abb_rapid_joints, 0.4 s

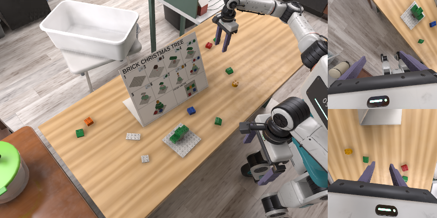R joints 113 101 -101 98 -92 102 -24, 304 -585 123, 0 1 -100, 35 -94 -1, 54. L joints 127 32 -99 96 -58 97 -117, 420 131 290, 0 0 -100, 0 -100 0, 128. Torso joints 375. Base. Camera 738 399 1001, -7 -57 -82, -99 13 0
T_ROB_R: MoveAbsJ [113.3,101.4,-101.2,97.7,-92.5,102.3,-24.0], vmax, fine, tool0;
T_ROB_R: g_MoveTo 54.5;
T_ROB_L: MoveAbsJ [126.5,32.0,-99.4,95.8,-58.3,97.3,-116.7], vmax, fine, tool0;
T_ROB_L: g_MoveTo 128.0;
Set_torso [374.9];
Set_base [0.0,0.0,0.0];

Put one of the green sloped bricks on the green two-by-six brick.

T_ROB_R: MoveAbsJ [109.3,101.6,-99.5,78.4,-95.7,98.7,-40.5], vmax, fine, tool0;
